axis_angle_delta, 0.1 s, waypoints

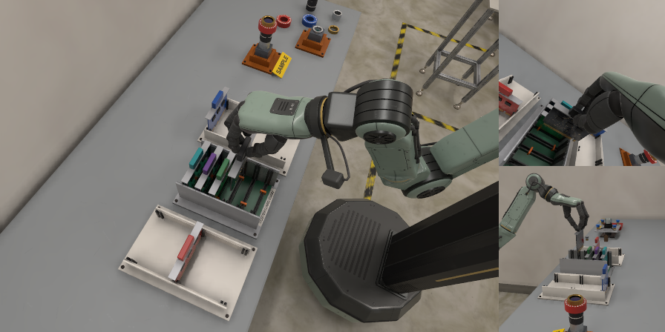R 582 295 221, 28 1 -96, 96 9 28, 7, tips 20 40 148, 28 66 150, 5 67 150, -16 62 145. Camera 470 584 698, 15 -47 -87, -89 -46 9

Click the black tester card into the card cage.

position: 0.3 1.0 -1.0; rotation: 0.44 -0.89 -0.11 1.1; gripper: 0.0; thumb: 0.2 1.9 -0.7; index: -0.1 -1.1 -0.4; middle: 0.0 -0.6 -0.3
